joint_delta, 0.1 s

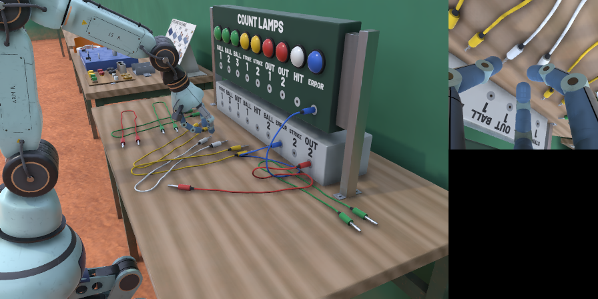R joints 2 -14 119 12 37 -120, 447 16 73, 41 10 -91, -34 94 -5, 27, tips 0 -35 147, 12 7 147, -13 8 147. Torso joints 18. Base. Camera 113 -923 473, 35 83 -43, 91 -41 -3

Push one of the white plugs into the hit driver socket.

R488511500473483553501t500500500i500499500m500500500 B500500500
